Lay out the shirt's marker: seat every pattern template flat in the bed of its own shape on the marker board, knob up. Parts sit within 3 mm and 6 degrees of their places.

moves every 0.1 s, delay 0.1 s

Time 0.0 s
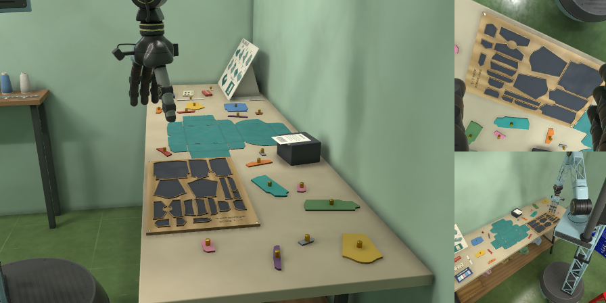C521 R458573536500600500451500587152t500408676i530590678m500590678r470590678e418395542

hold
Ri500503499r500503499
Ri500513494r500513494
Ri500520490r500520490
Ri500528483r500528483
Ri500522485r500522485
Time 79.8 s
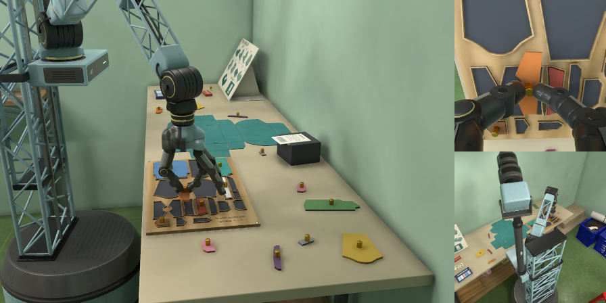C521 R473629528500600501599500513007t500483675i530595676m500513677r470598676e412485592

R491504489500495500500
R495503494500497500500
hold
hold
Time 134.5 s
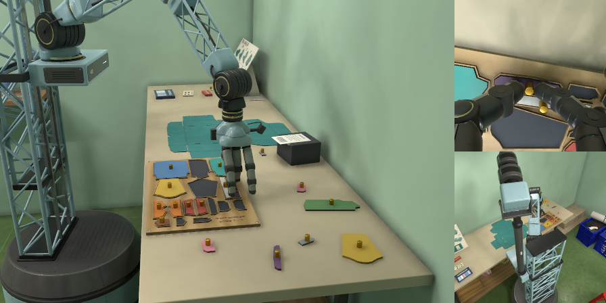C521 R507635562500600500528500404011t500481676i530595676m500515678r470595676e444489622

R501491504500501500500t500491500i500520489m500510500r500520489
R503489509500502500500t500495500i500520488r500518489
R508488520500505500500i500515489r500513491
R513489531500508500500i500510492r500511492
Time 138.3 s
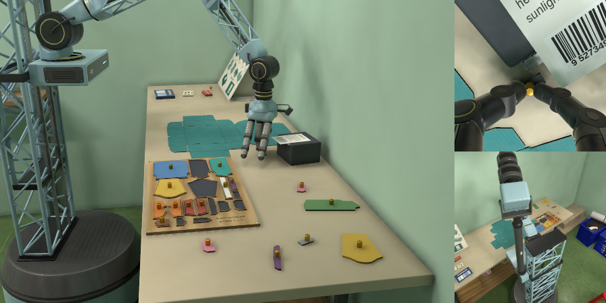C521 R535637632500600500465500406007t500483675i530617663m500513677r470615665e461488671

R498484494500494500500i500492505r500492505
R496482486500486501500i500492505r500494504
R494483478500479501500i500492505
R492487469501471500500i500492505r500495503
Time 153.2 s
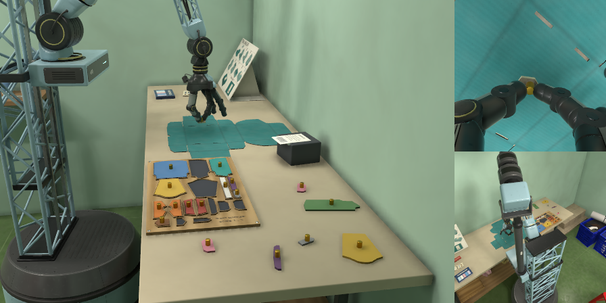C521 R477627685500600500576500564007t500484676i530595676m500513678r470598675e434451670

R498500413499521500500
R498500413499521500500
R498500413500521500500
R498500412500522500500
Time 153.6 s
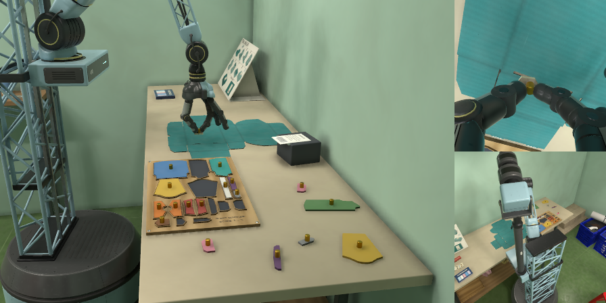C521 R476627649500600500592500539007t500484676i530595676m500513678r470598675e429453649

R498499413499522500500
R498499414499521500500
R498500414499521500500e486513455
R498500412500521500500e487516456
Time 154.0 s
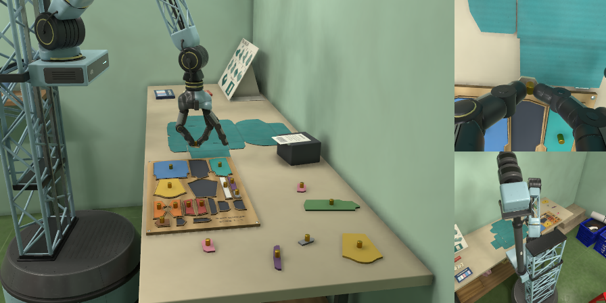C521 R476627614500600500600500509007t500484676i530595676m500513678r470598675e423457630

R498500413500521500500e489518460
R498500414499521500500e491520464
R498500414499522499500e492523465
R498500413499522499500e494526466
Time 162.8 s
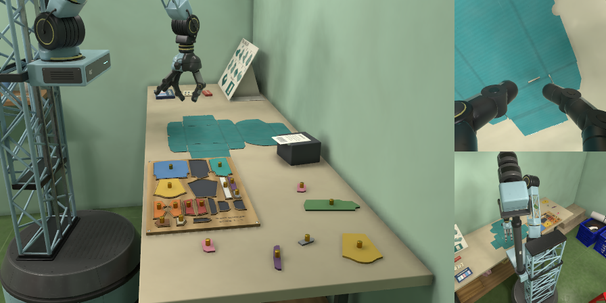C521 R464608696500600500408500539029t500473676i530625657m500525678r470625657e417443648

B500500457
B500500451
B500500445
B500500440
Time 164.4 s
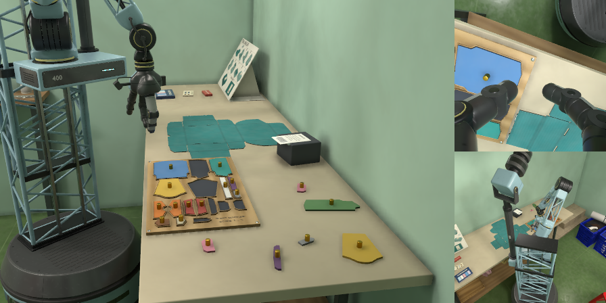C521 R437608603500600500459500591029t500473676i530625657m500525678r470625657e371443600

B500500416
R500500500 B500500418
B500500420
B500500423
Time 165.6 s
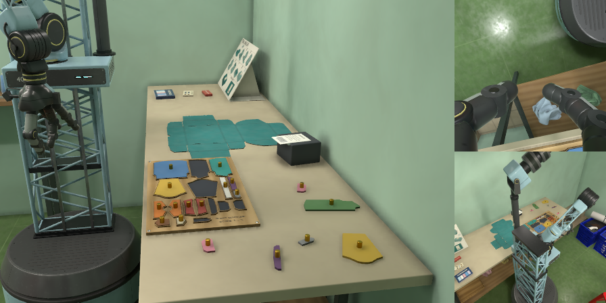C521 R368608557500600500522500598029t500473676i530625657m500525678r470625657e313443595

B500500465
B500500471
B500500478
B500500484
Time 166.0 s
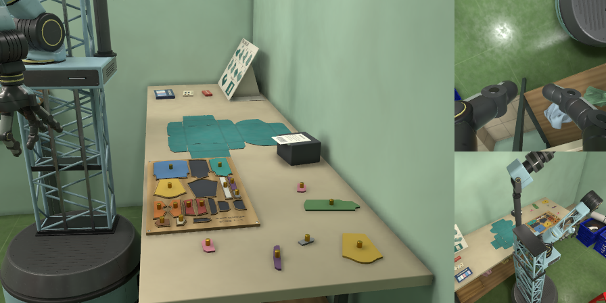C521 R357608555500600500530500595029t500473676i530625657m500525678r470625657e306443596

R501500501 B500500491
B502500496
B509500500
B520500501
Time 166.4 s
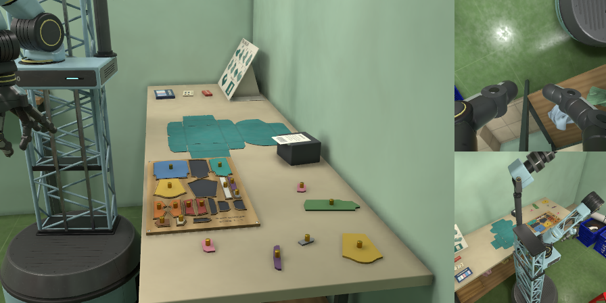C521 R353608554500600500533500594029t500473676i530625657m500525678r470625657e304443597

B532500501
B543500500
B553500500
B561500500
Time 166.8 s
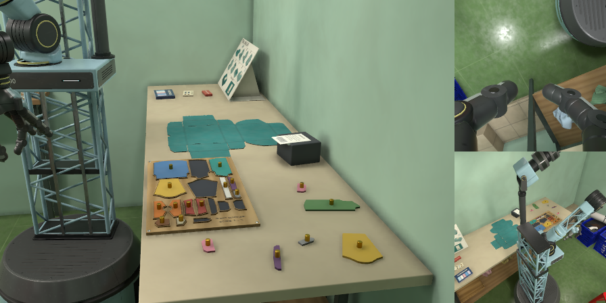C521 R354608542500600500533500594029t500473676i530625657m500525678r470625657e304443585

B566500500
B569500500
B569500500
B568500500
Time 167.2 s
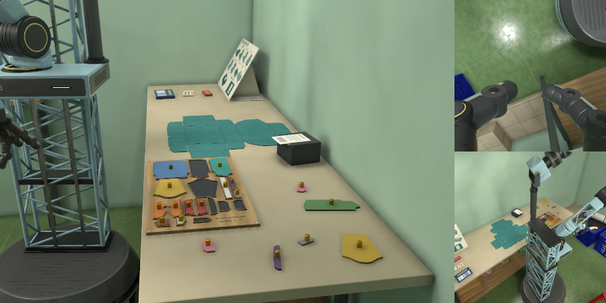C521 R354608513500600500533500594029t500473676i530625657m500525678r470625657e305443552

B563500500
B557500500
B548500500
B538500500
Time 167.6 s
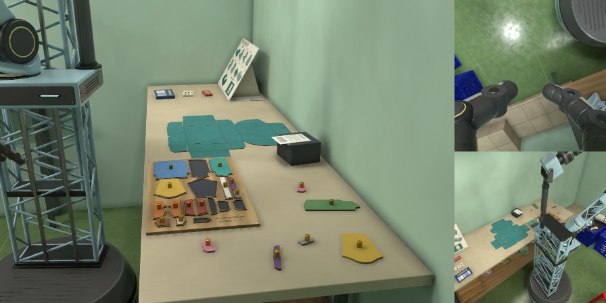C521 R355608487500600500533500594029t500473676i530625657m500525678r470625657e305443528

B526500500
B513500500
B505500504
B506500512
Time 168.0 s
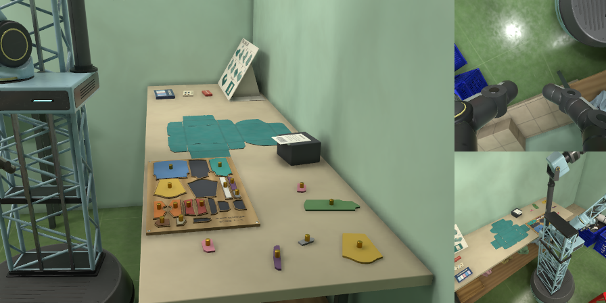C521 R355608478500600500533500594029t500473676i530625657m500525678r470625657e305443521

B512500524
R502501498 B518501536
B523501547
B527501556
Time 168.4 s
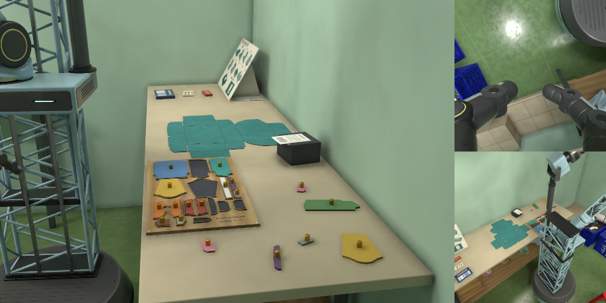C521 R363608475500600500527500596029t500473676i530625657m500525678r470625657e311443515

R500500500 B531502563
B535502571
B537503575
R501500500 B539503577
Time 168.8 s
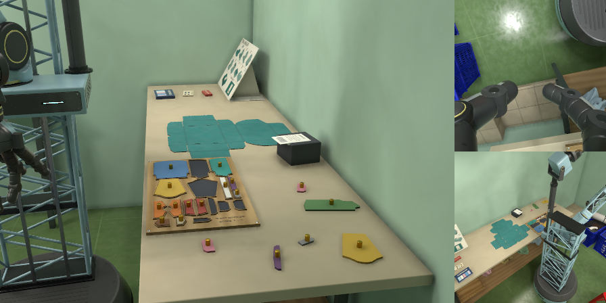C521 R391608470500600500508500600029t500473676i530625657m500525678r470625657e335443496

B539503578
B539503576
B537503574
B534502568
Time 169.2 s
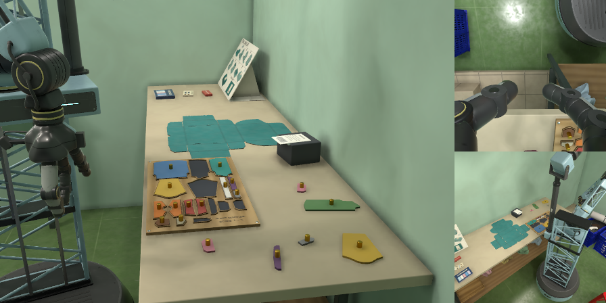C521 R422608470500600500485500599029t500473676i530625657m500525678r470625657e362443483

B531502561
B527502553
B523501544
R499500500 B517501533
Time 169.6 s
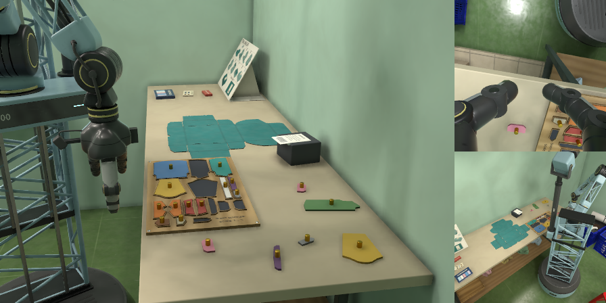C521 R444608474500600500470500595029t500473676i530625657m500525678r470625657e378443479

B511501522
R499499499 B505501511
R499499499
hold
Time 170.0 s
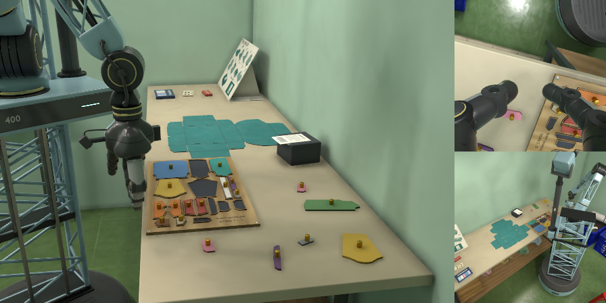C521 R453608477500600500464500593029t500473676i530625657m500525678r470625657e387443477

hold
hold
R504500500 B500500500
R510500500
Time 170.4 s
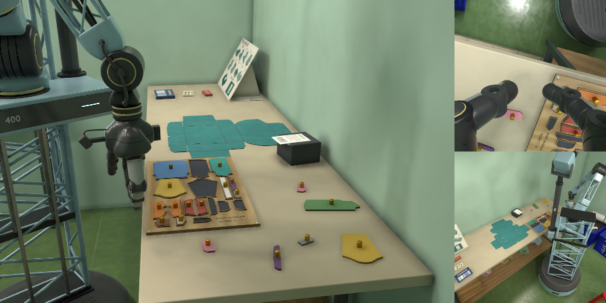C521 R453608476500600500464500593029t500473676i530625657m500525678r470625657e387443476

R522500500
R534500501500501500500
R548500501
R558500501500501500500
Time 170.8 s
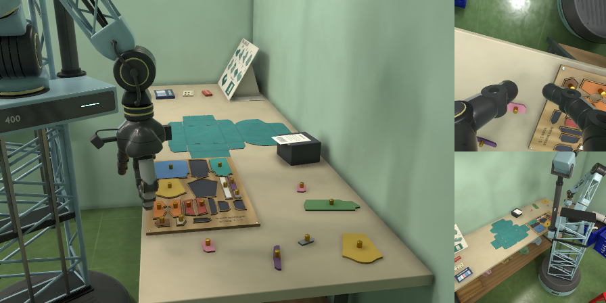C521 R461608476500600500464500593029t500473676i530625657m500525678r470625657e392446475

R562500501500501500500
R562500500
R562500500499501499500
R562500501
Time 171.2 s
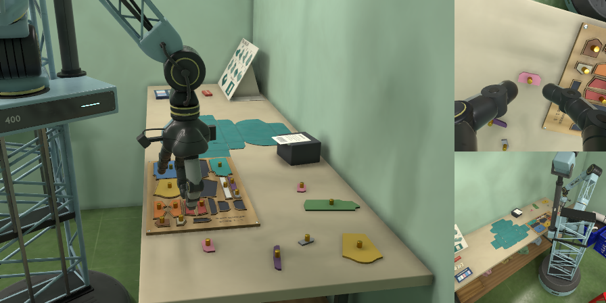C521 R485608477500600501465499594029t500473676i530625657m500525678r470625657e406454471

R562500501499501500500
R563500501500501500500
R563501501500502499500
R562501501
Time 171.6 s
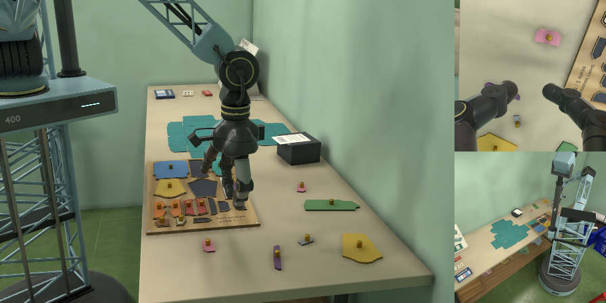C521 R514608478499600501467499594029t500473676i530625657m500525678r470625657e426468470

R561503501499501499500
R562507500e540537506
R562514500499501499500e542543507
R562520500
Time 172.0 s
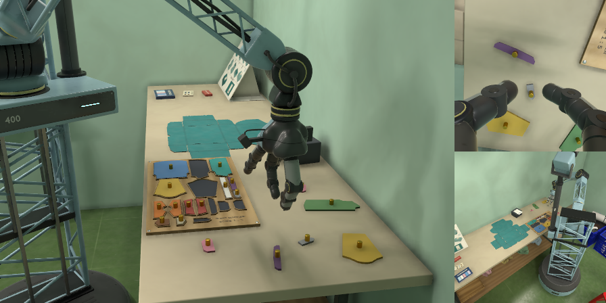C521 R536609478499600501468499595029t500473676i530625657m500525678r470625657e439479472

R561524501499501499500
R560526501499501499500
R555527500
R549527500498501498500
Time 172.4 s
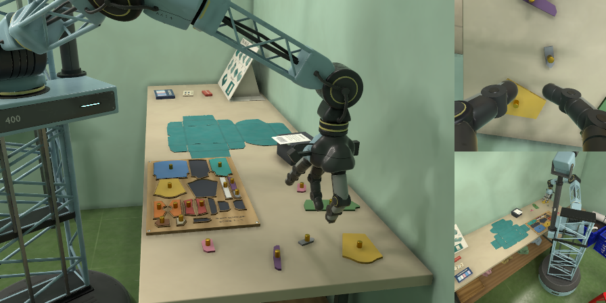C521 R564619479498600501470498595030t500473676i530625657m500525678r470625657e461506481

R539526500
R528523500
R516517499
R509511499
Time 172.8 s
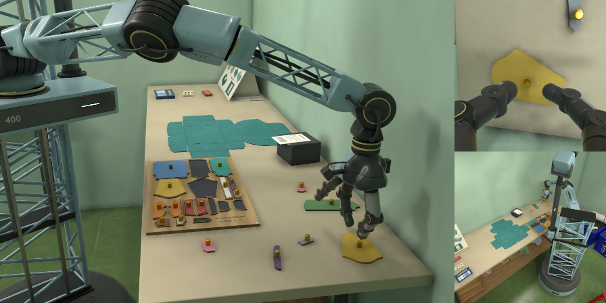C521 R579630479499600501471499596030t500473676i530625657m500525678r470625657e471523489

hold
R501502500
hold
hold
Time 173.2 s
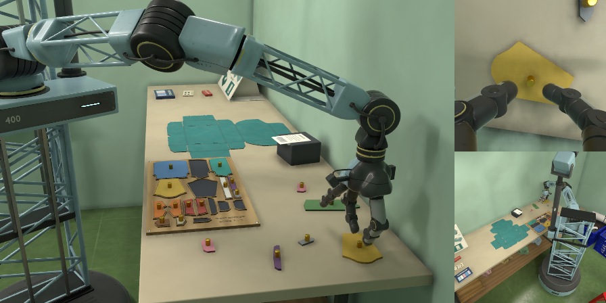C521 R580632479500600500471500596030t500473676i530625657m500525678r470625657e471524490

R500504500500501500500t500501500m500498500
R500509500t500505500m500495500
R500513500m500495500
R500512500t500505500m500495500
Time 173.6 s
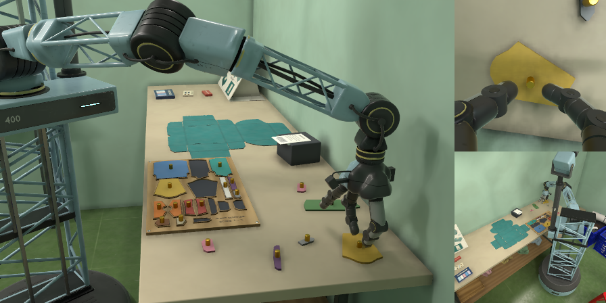C521 R580634479500600500472500596025t500475676i530625657m500523678r470625657e472527490

R500508500t500505500m500495500
R500504500t500505500m500495500
R500502500t500505500m500495500
Rt500505500m500495500
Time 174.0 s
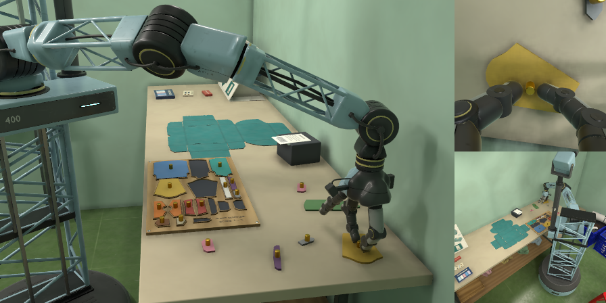C521 R581637479500600500472500596015t500480676i530625657m500518678r470625657e472528490

Rt500505500m500495500
Rt500501500m500499500
Rt500503498i500498501m500494497r500499501
Rt500507497i500493506m500488495r500495504
R500498499t500509496i500493506m500485493r500492507
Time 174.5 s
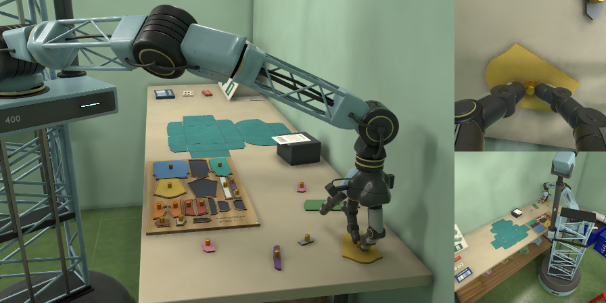C521 R581637479500600500472500596009t500483676i530624657m500515679r470625657e472528490

R499493500i500492506r500492506
R497488502500503500500t500509496i500492506m500486494r500492506
R492484506500507500500i500492506r500492506
R484482513501514500500t500506498i500492505m500490497r500492505
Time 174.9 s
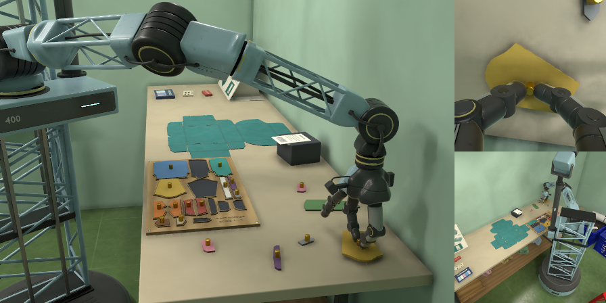C521 R580635480500600500473500596007t500483675i530615665m500513678r470615665e472526490

R475483520501521500500t500505498i500492505m500492497r500492505e484457490
R467486526500528500500t500506498i500492505m500490496r500492505e482452492
R463490530500532500500t500507497i500492505m500488495r500492505e483451499
R461494532501535500500t500508497i500492504m500487494r500493504
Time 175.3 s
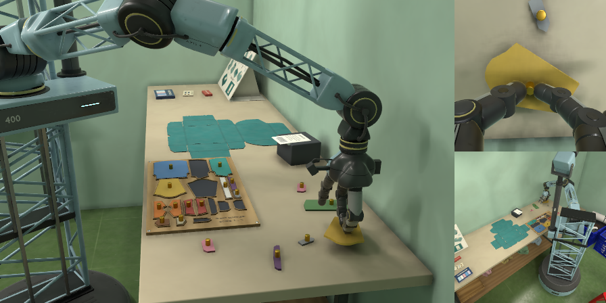C521 R571629487500600499501501600007t500483675i530605671m500514678r470606671e466509487

R460497532501536500500t500509497m500486494r500496502
R459498533501536501500i500496502
R458499535501537501500i500497501r500498501
R457499536501538501500i500497501
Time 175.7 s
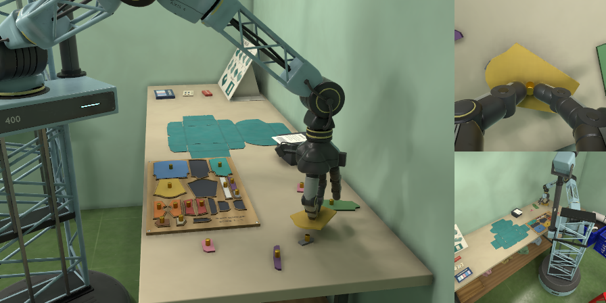C521 R555627500501600499549500587007t500484675i530597675m500513678r470599675e461490491

R455499536501540501500
R455499537501541500500
R455499537501541500500
R454499538501541501500
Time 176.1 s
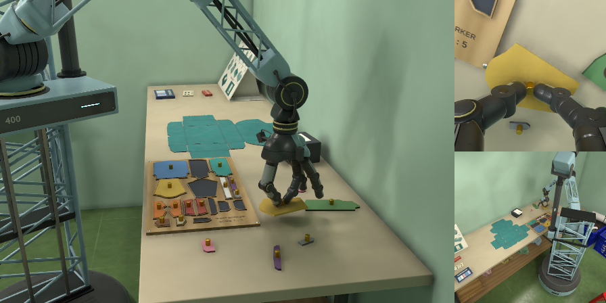C521 R534628517501600500591499540007t500484676i530594676m500513678r470598675e457470508

R454499537501541501500
R454499538500541501500
R454499538500540501500
R454500538501540501500
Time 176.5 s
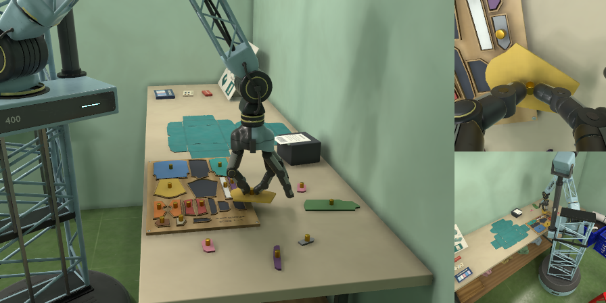C521 R515627532501600500598499483007t500484676i530594676m500513678r470598675e453458527

R454500537501541501500
R455501536500540501500
R460502534500536501500
R466504529500530501500
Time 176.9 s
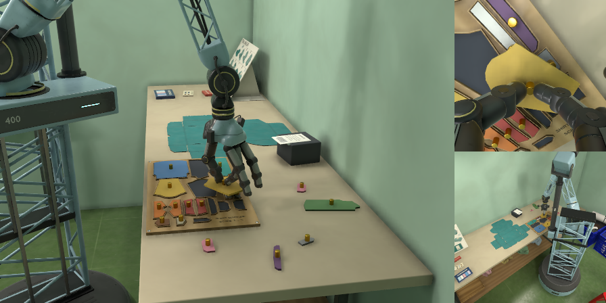C521 R496628547500600500573500432007t500484676i530594676m500513678r470598675e450452545

R474505520500523500500
R481505514500516500500
R490504509500508501500
R496502504500504501500
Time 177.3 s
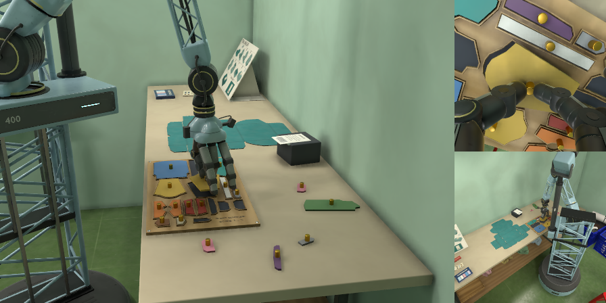C521 R487629554501600500551500414007t500484676i530594676m500513678r470598675e449451553

R498501501m500487495r500499500
Rt500505498m500491497
Rt500504499i500502499m500494498r500500499
Ri500505498r500502499
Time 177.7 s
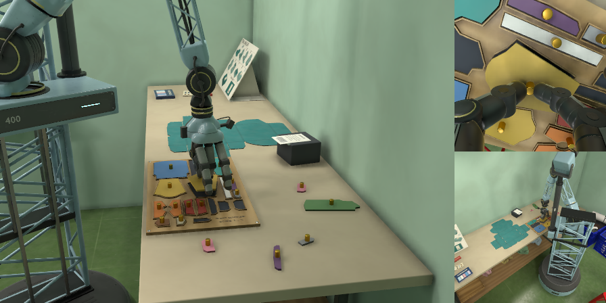C521 R486630555500600500547500412007t500484676i530594676m500514678r470597676e449451554

R500501500i500506498r500504498
R500505500i500505498r500504498
R500509500
R500509500
